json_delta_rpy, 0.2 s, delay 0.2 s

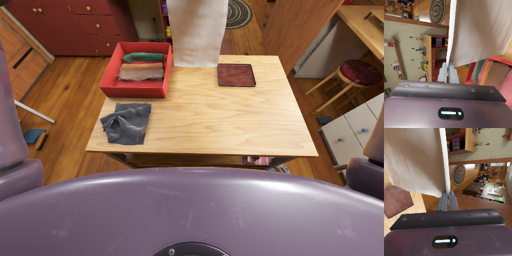R 781 -117 483, 82 0 -57, 57 0 82, 5. L 783 89 482, 82 0 -57, -57 0 -82, 5. Base. Head 0 63. Camera 100 0 603, 46 0 -89, 0 -100 0

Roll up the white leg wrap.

{"right": {"position": {"x": 9.0, "y": 1.7, "z": -7.2}, "rotation": {"roll": 0.1, "pitch": -0.6, "yaw": -0.2}}, "left": {"position": {"x": 8.8, "y": 1.5, "z": -7.3}, "rotation": {"roll": 0.0, "pitch": -0.9, "yaw": 0.0}}}
